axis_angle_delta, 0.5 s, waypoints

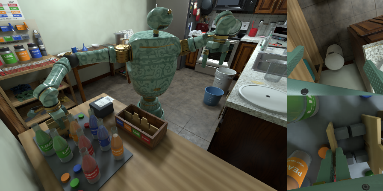R 358 -647 86, 0 0 -100, -86 -51 0, 5. L 426 199 349, 0 0 -100, 0 100 0, 110. Base. Camera 979 -406 615, -79 28 -55, 33 94 0

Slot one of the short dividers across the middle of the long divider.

right position: -0.1 0.2 1.9; rotation: -0.54 -0.78 0.32 0.1; gripper: 0.0
left position: 0.0 0.0 0.0
base: 0.0 0.0 0.0
